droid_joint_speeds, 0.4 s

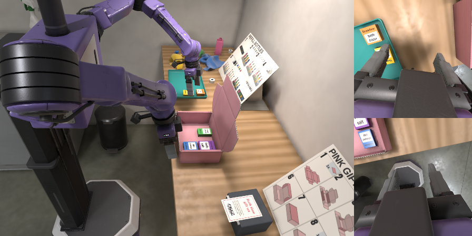R joints 155 42 23 137 86 55 -126, 397 -206 1056, 22 1 -98, 0 -100 0, 60. L joints 116 51 42 101 -66 -57 31, 540 269 965, 18 -10 -98, -45 -89 1, 94. Torso joints 845. Base. Camera 341 -711 1632, 10 74 -66, 100 -6 7

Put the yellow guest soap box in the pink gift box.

[0.00, 0.00, -0.01, 0.00, -0.01, 0.00, 0.00, 0.36, -0.23, 0.25, 0.25, -0.28, 0.38, -0.31, -1.63, 0.00, 0.001, 0.000, 0.000, 0.000]
